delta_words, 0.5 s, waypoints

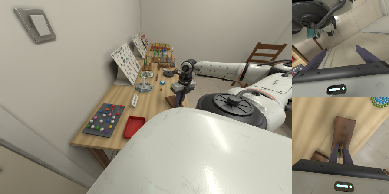R 210 453 473, 0 100 0, 95 0 32, 17. L -251 200 -269, 0 100 0, -50 0 -87, 128. Base. Head -60 39. Camera 490, 0 63 77, 100 0 0

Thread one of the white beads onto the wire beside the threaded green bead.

R right 0 open 15 L right 0 B500500500
